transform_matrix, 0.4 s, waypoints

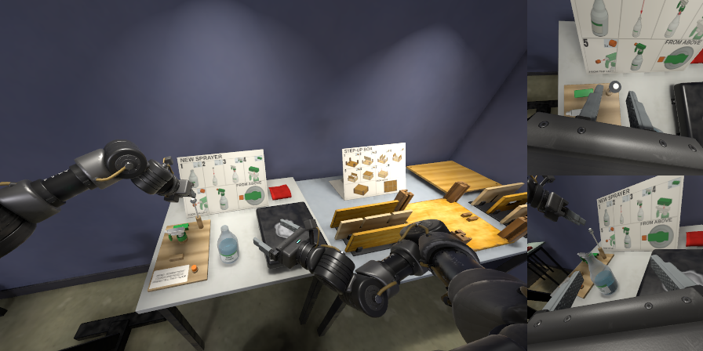R 471 -124 1032, 83 51 -25, 49 -86 -12, 110. L 689 149 1055, 54 -16 -82, -29 -96 0, 39. Base. Camera 137 -21 1506, 79 -18 -59, -23 -97 0
right matrix: 0.272 0.492 0.827 0.471 0.023 -0.862 0.506 -0.124 0.962 -0.118 -0.246 1.032; gripper: 0.110
left matrix: 0.790 -0.288 0.541 0.689 -0.237 -0.957 -0.165 0.149 0.565 0.002 -0.825 1.055; gripper: 0.039
base: 0.000 0.000 0.000

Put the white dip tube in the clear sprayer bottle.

right matrix: 0.273 0.532 0.802 0.481 0.131 -0.846 0.517 -0.051 0.953 -0.036 -0.300 0.961
left matrix: 0.795 -0.284 0.536 0.689 -0.235 -0.959 -0.160 0.148 0.559 0.002 -0.829 1.051
